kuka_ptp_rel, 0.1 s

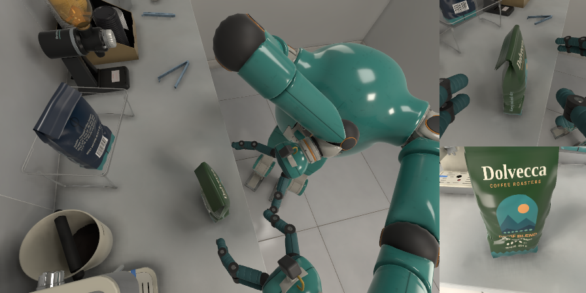R joints 155 41 -101 130 -93 110 56, 439 -122 152, 69 -55 -48, -61 -79 3, 126, tips 0 -96 130, 12 94 133, -12 94 133. L joints 113 25 -21 44 -73 103 -151, 562 -71 233, -35 -78 -52, -90 43 -3, 92, tips 0 55 145, 12 -54 146, -12 -54 146. Torso joints 395. Camera 633 -111 678, -40 -21 -89, -53 85 4

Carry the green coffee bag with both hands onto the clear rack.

R: PTP_REL {A1 -0.05, A2 0.04, A3 -0.02, A4 -0.03, A5 -0.07, A6 -0.01, A7 -0.06}
L: PTP_REL {A1 0.08, A2 -0.05, A3 -0.02, A4 -0.23, A5 -0.03, A6 0.03, A7 -0.13}
L: GRIP(92.0)
